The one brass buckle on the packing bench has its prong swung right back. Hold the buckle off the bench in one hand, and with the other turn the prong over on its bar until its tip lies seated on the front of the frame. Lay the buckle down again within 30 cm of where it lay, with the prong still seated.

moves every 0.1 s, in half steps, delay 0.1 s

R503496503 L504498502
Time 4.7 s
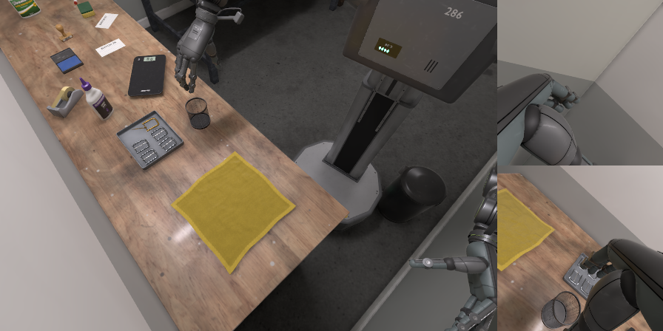C561 R465653415500600500437500422114t518487647i525624648m505625649r485625645l467623622e488567515 L599658252407527477478508597114t518513647i525376648m505376649r485375645l467377622e704693330

Rm500498500
Ri497500500m500477498r500488501l500497501
Ri495500500m500448482r500451492l502474508
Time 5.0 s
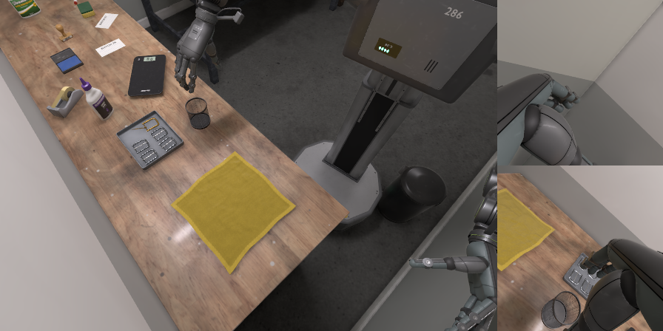C561 R465653415500600500437500422114t518487647i525624648m505623649r485625645l467623622e488567515 L599657252407527477478508597114t518513647i525376648m505376649r485375645l467377622e704693330

Ri494500499m502436454r502430465l507437495 L503500499
Rm503455450r503442437l509429462
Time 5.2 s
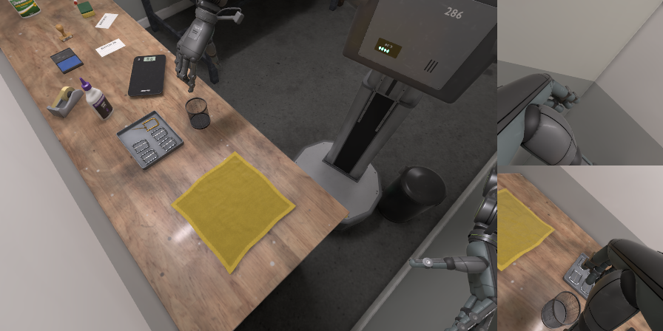C561 R465653415500600500437500422098t518487647i521623648m504583639r485590642l468605629e488567515 L599657252407527477478508597114t518513647i525376648m505376649r485375645l467377622e704693330

Ri498502499m502481465r503474445l506455446
Rl501488458
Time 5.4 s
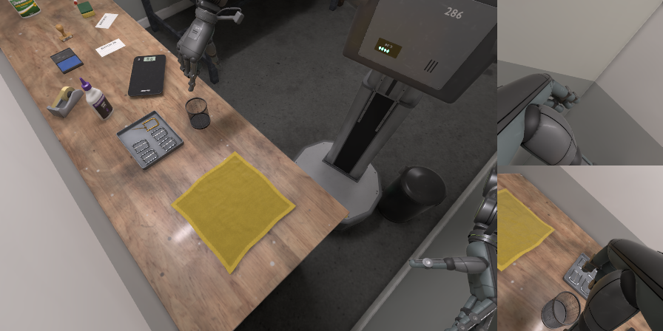C561 R465653415500600500437500422081t518487647i519620649m507554601r488548595l474548602e488568516 L599658252407527477478508597114t518513647i525376648m505376649r485375645l467377622e704693330

Rm500498492l500500484
Rm500500494r500500498l501500497
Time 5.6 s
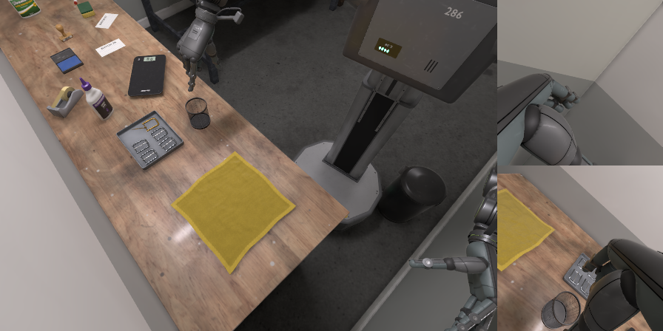C561 R465653415500600500437500422081t518487647i518621649m507552594r488548580l474546576e488568516 L599658252407527477478508597114t518513647i525376648m505376649r485375645l467377622e704693329

Rl501500498 Lm500502500
Li498500500m500523498r500513501l500503501
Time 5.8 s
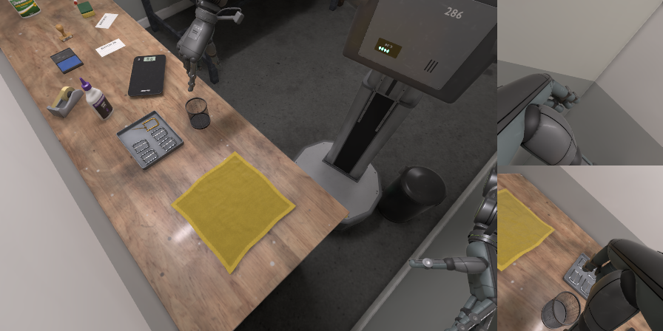C561 R465653415500600500437500422081t518487647i518621649m507551589r488548579l475545575e488568516 L599658252407527477478508597114t518513647i525376648m505376649r485375645l467377622e704693329

Rl501500498 Li495500500m500552482r500549492l502526508
Rl500500498 Li494500499m502564454r502570465l507563495
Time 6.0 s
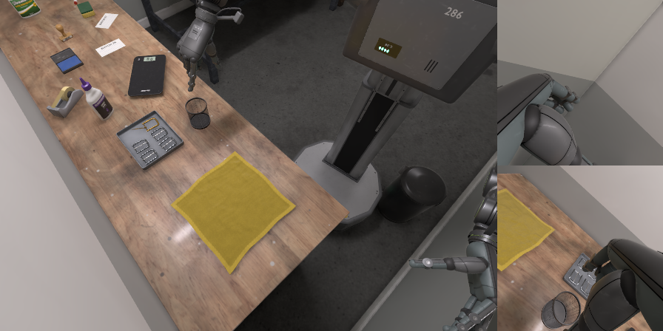C561 R465653415500600500437500422081t518487647i518621649m507552588r488548579l475545573e488568516 L599658252407527477478508597111t518513647i524376648m505391648r485384645l467380624e704693329

Lm503545450r503558437l509571462
Rl500501499 Li498499500m502519465r502526445l506545446
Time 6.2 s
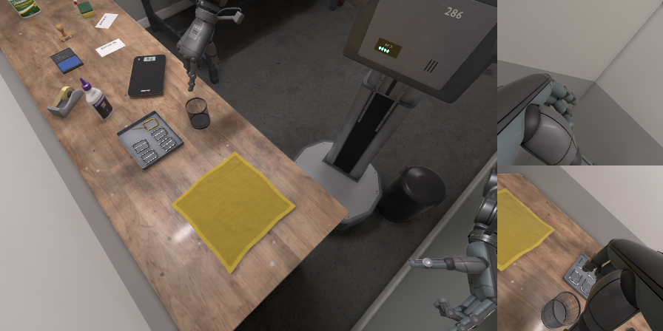C561 R465653415500600500437500422081t518487647i518621649m507552588r488548579l475545572e488568516 L599658252407527477478508597087t518513647i520377648m506439616r486439622l471427626e704693330

Rl500501499 Lr501504471l501512458
Li499500500m500501492l500500484
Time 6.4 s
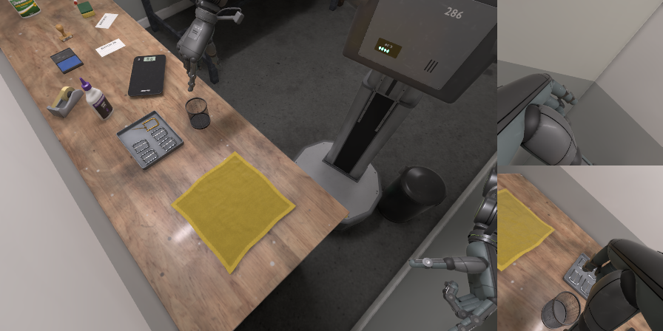C561 R465653415500600500437500422081t518487647i518621649m507552588r488548579l475546572e488568516 L599658252407527477478508597083t518513647i519376648m507448595r488452582l475455583e704693330

Lm500500494r501500498l501500497
Lr500500499l501500498
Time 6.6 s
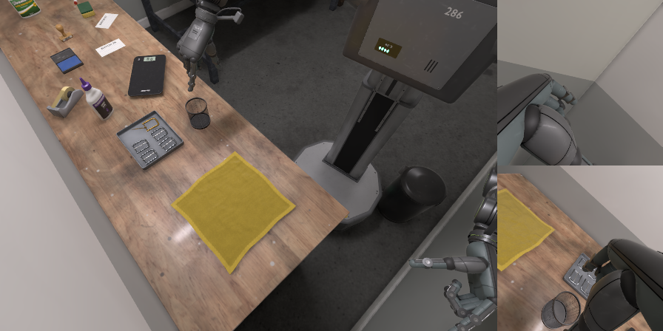C561 R465653415500600500437500422081t518487647i518621649m507552588r488548579l474546571e488568516 L599658252407527477478508597083t518513647i518376648m507448591r488452579l474455575e704693330

hold
Ll501500498
Ll500500498
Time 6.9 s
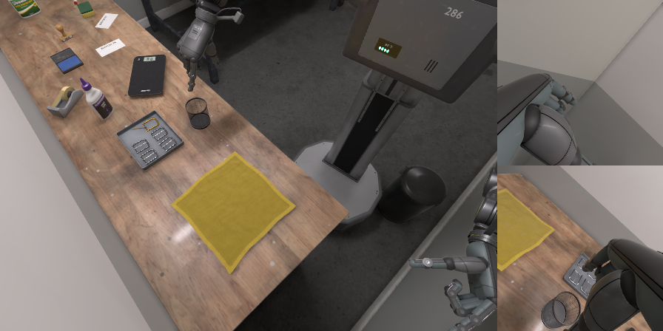C561 R465653415500600500437500422081t518487647i518621649m507552588r488548579l474546571e488568516 L599658252407527477478508597083t518513647i518376648m507448588r488452579l475455573e704693330

hold
Ll500499499
Ll500499499
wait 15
R497496503499504502500t500504501i500499500
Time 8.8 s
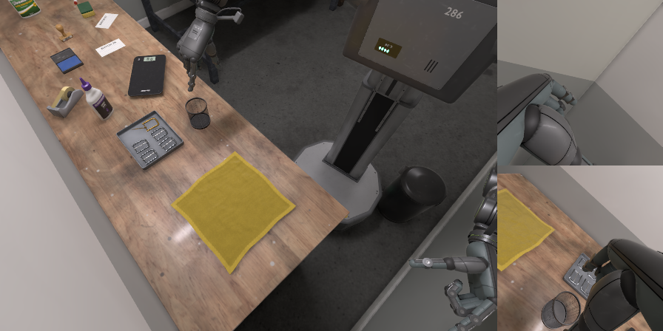C561 R465653415500600500437500422081t518487647i518621649m507552588r488548579l474546571e488568516 L599658252407527477478508597083t518513647i518376648m507448588r488452579l474454571e704693329

R489498499497508503500t500507501i500495500
R478500494496514505500t500510501i500493500
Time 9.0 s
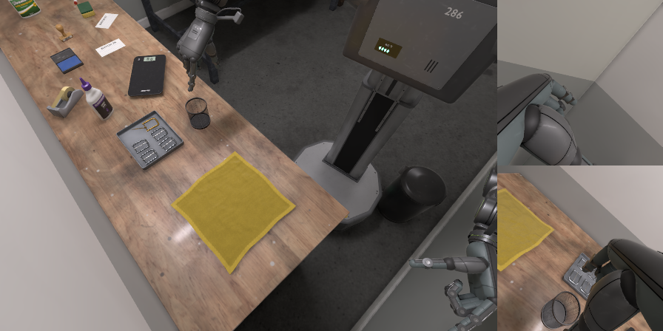C561 R464653415500600500436500423077t518489648i518618650m507552588r488548579l474546571e488569516 L599658251407527477478508597083t518513647i518376648m507448588r488452579l474454571e704693329

R466502489493520506500t500510500i500494499
R456504482491526505500t500510500i500495499
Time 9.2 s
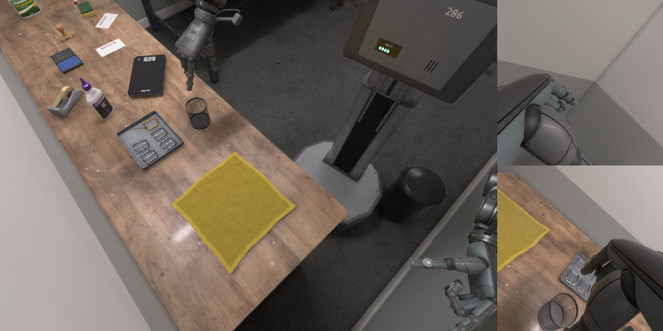C561 R462653414499600498433498425068t518496648i518613651m507552588r488548579l474546571e487576518 L599658251407527477478508597083t518513647i518376648m507448588r488452579l474454571e704693329

R446506478490532507500t500510500i500494499 L502498501
R441508475488536508500t500510499i500492499
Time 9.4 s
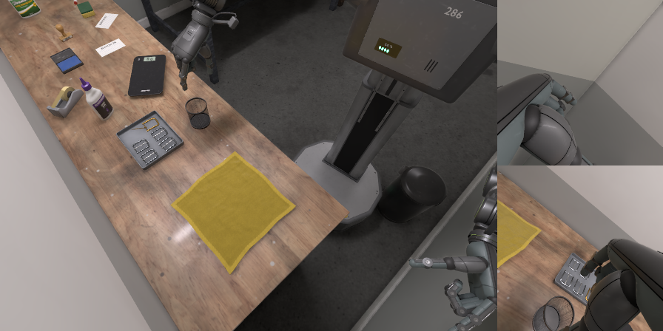C561 R458654413497600496428495430060t518503648i518609650m507552588r488548579l474546571e485590519 L599657252407527477478508597083t518513647i518376648m507448588r488452579l474454571e704693329

R441508475488538508500t500510495i500490496
R442510478488538508500t500511487i500490490
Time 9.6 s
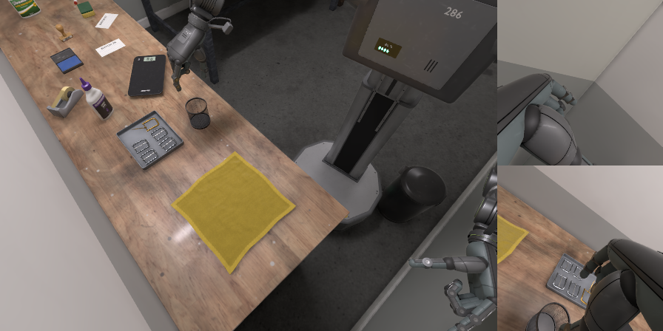C561 R453655411495600493422492438050t518509648i518603649m507552588r488548579l474546571e484603518 L599658252407527477478508597083t518513647i518376648m507448588r488452579l474454571e704693329

R444512479489538506500t501510483i500490485
R445516481489538506500i501491485
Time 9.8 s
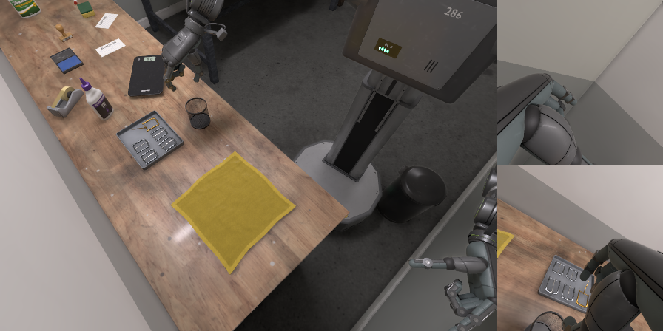C561 R448656408493599491416489447038t518517639i519595642m507552588r488548579l474546571e483614515 L599657252407527477478508597083t518513647i518376648m507448588r488452579l474454571e704693329

R446518484489540506500t501506492i501491491
R447520487490540507500t500508497i501491496
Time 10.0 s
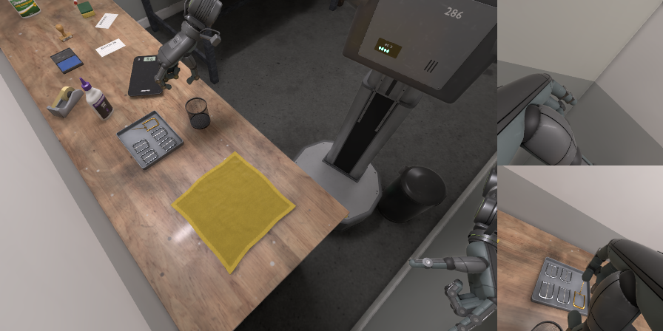C561 R443657407491599488411486456031t519521630i519589632m507552588r488548579l474546571e482623510 L599657252407527477478508597083t518513647i518376648m507448588r488452579l474454571e704693329

R449520487490540507500t501510498i501490499
R451524491489540504500t501508500i501490500
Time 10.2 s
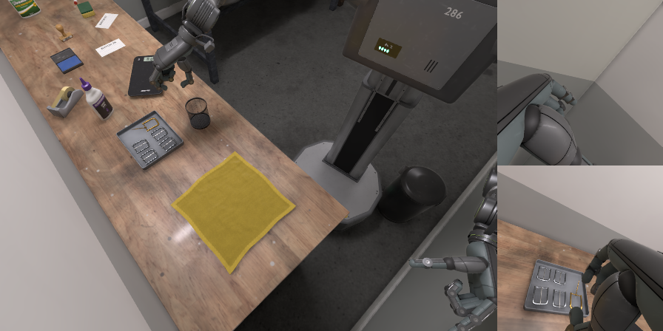C561 R439659406488598487407484466023t519527628i520583630m507552588r488548579l474546571e482631506 L599657252407527477478508597083t518513647i518376648m507448588r488452579l474454571e704693329

R454526494489540504500t501505500i501495500
R457530498489538504500t501505500i501495500
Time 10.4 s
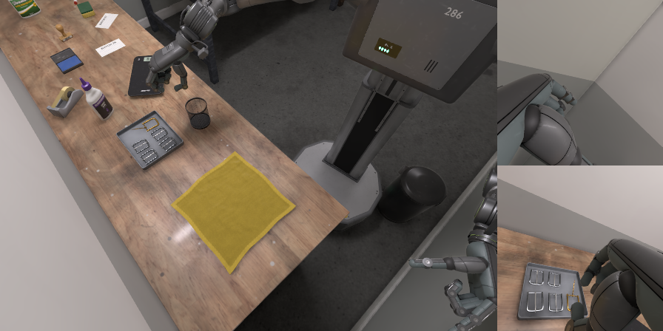C561 R435661405486598485404482477014t520532628i521577630m507552588r488548579l474546571e483639501 L599658252407527477478508597083t518513647i518376648m507448588r488452579l474454571e704693329

R458534501490538502500t500501500i500499500
R461538504490540502500t500501498i501493497m500500499r500500499l501500499
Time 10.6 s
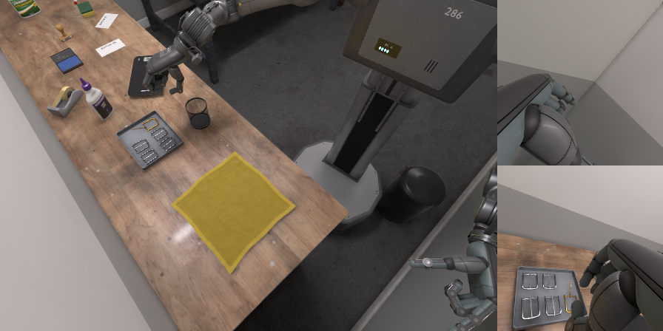C561 R431663404484597484403481488011t521535628i521575630m507552588r488548579l474546571e483645497 L599658252407527477478508597083t518513647i518376648m507448588r488452579l474454571e704693330

R463540505490540502500t500498500i500499500m500500501r500500501l501500500
R465544508490540502500t500502500m500500501r500500501
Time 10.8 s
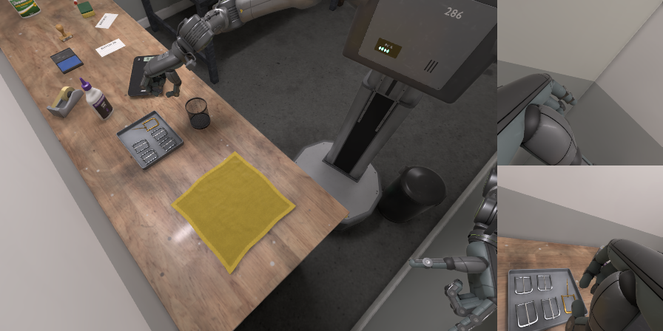C561 R427666405482597483402481499009t521535627i522572629m507551588r488548578l475546571e485650493 L599657252407527477478508597083t518513647i518376648m507448588r488452579l474454571e704693329

R468548512491540500500t500502500i500499500m500500501r500500501
R469550514491540500500t501510496i502491495m500500497r500500497l500501498
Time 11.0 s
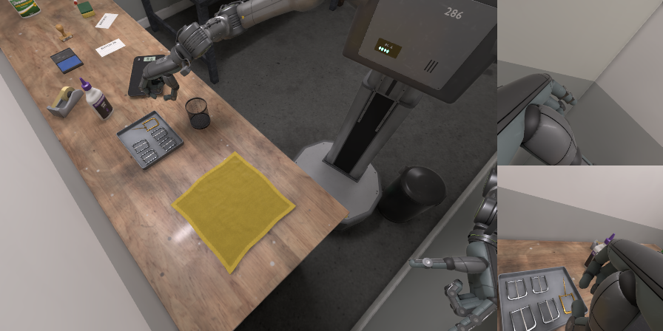C561 R424670405480596482402481510010t521535628i521574630m507551589r488548579l475546571e486655489 L599658252407527477478508597083t518513647i518376648m507448588r488452579l474454571e704693329

R473552516491540500500t500502500i499500500m500501500r500500499l499500500
R474556519491540500500t500500501i499503502l500500501
